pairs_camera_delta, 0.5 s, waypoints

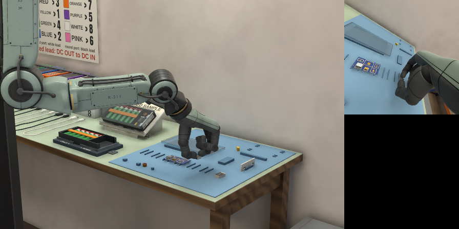R 73 123 1564, 2 96 28, 84 -17 52, 0, tips 23 42 129, 25 70 131, 8 53 81, -13 50 72. Camera 596, 0 -96 -28

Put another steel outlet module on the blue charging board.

position x=-47 y=-8 z=+72 rotation rx=+0.3 ry=-10.1 rz=-2.4 grip=-1 thumb thumb_x=+1 thumb_y=+10 thumb_z=-4 index index_x=+1 index_y=-8 index_z=-4 middle middle_x=+0 middle_y=+1 middle_z=-4 ring ring_x=+0 ring_y=+1 ring_z=-2
